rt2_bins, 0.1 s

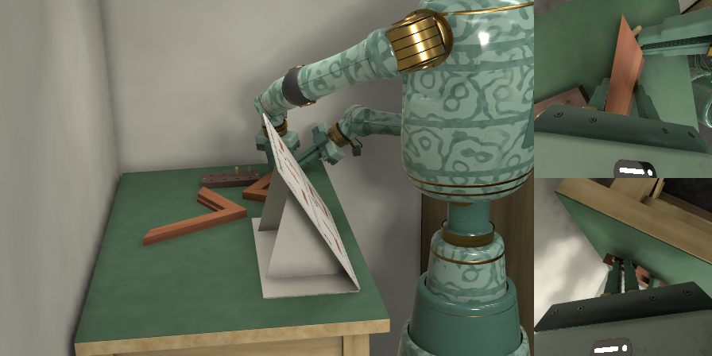R 522 -99 26, 76 24 -60, -63 52 -58, 6. L 538 -22 22, 2 -26 -97, -100 -5 0, 44. Base. Camera -630 1816 765, 52 -79 -33, -84 -54 -5

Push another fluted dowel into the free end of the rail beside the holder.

0 128 128 128 128 128 128 255 128 128 128 128 128 128 175 128 128 128
